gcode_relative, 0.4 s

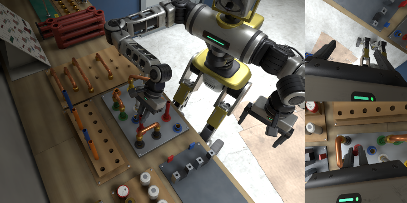R 478 -48 921, 41 -4 -91, -11 -99 0, 14. L 320 310 1043, 0 0 -100, 0 -100 0, 110. Base. Camera 827 282 1682, -46 -37 -81, -66 75 4

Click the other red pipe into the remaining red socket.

T1 G91 G1 X0.2 Y-0.1 Z-2.5 A0.1 B-0.3 C0.0 S36.2
